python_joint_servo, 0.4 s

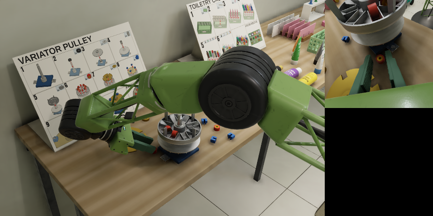R joints -12 67 56 -32 104 -32, 971 66 823, -54 -64 -55, -77 64 0, 29. Torso joints 567. Base. Camera 486 640 1495, 50 -64 -58, -79 -62 0
arm.servo_j([-0.210, 1.176, 0.979, -0.564, 1.823, -0.564])
arm.gripper.move(0.029)
torso.move(0.567)
base.move(0.000, 0.000, 0.000)

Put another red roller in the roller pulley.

arm.servo_j([-0.206, 1.179, 1.005, -0.563, 1.797, -0.551])
arm.gripper.move(0.010)
